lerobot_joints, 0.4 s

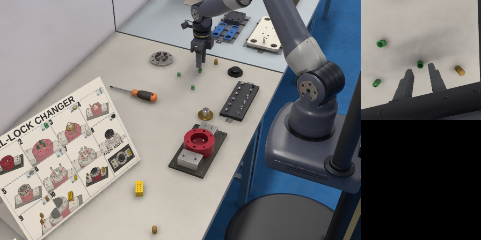R joints 25 52 73 0 55 -25, 535 -221 47, -1 0 -100, 0 -100 0, 31. Torso joints 535. Base. Camera 5 1190 1069, 30 -69 -66, -91 -40 0
{"j1.pos": 25.0, "j2.pos": 51.8, "j3.pos": 73.5, "j4.pos": 0.1, "j5.pos": 55.2, "j6.pos": -25.0, "grip.pos": 28, "t1.pos": 535.0, "forward.pos": 0.0, "left.pos": 0.0, "turn_left.pos": 0.0}

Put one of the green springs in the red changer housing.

{"j1.pos": 25.1, "j2.pos": 54.5, "j3.pos": 74.1, "j4.pos": 0.1, "j5.pos": 51.7, "j6.pos": -25.1, "grip.pos": 28, "t1.pos": 535.0, "forward.pos": 0.1, "left.pos": -0.2, "turn_left.pos": 0.0}
